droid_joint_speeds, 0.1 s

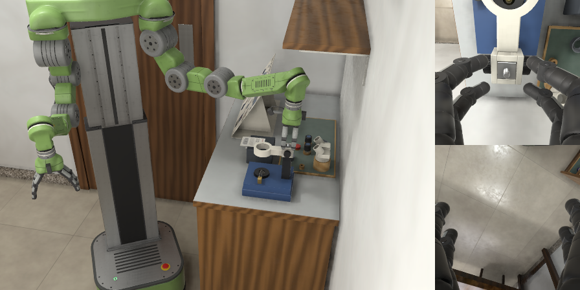R joints 14 -37 66 89 107 162 3, 372 -268 123, 0 0 -100, 0 100 0, 126, tips 18 -74 147, 18 74 147, -18 74 147, -18 -74 147. L joints 44 35 47 28 123 145 49, 485 589 221, -1 -2 -100, -87 49 0, 43, tips 19 29 147, 18 -30 147, -18 -30 147, -18 28 146. Torso joints 843. Base. Camera 1807 -93 1155, -80 24 -54, 30 95 -1

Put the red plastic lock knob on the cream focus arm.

[0.00, 0.00, 0.00, 0.00, 0.00, 0.00, 0.00, 0.00, 0.000, 0.000, 0.000, 0.000, 0.000, 0.000, 0.000, 0.000, 0.000, 0.000, 0.000, 0.000, 0.00, 0.03, 0.03, -0.04, -0.04, 0.05, -0.04, 0.65, 0.000, 0.000, 0.000, 0.000, 0.000, 0.000, 0.000, 0.000, 0.000, 0.000, 0.000, 0.000, 0.000, 0.000, 0.000, 0.00]
